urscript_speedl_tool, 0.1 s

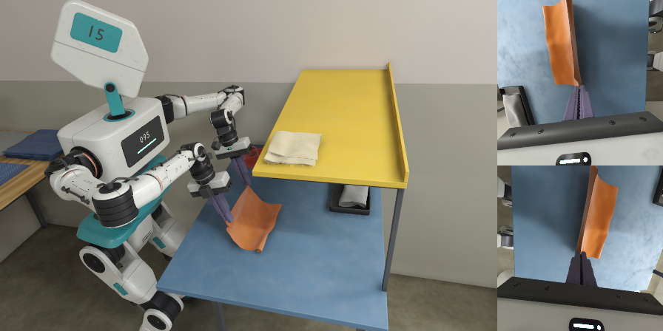R -131 741 896, 29 96 -2, 92 -29 -26, 2. L -73 741 1101, 26 96 -13, -92 29 26, 2. Base. Camera 841, -4 52 85, 100 9 0

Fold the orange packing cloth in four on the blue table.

speedl(in_tool([-0.005, -0.106, 0.066, 0.36, 0.01, 0.04]), a=5) # right
rq_move(255) # right
speedl(in_tool([0.001, 0.109, 0.065, -0.31, -0.06, -0.01]), a=5) # left
rq_move(255) # left
set_base([0.000, 0.000, 0.00])
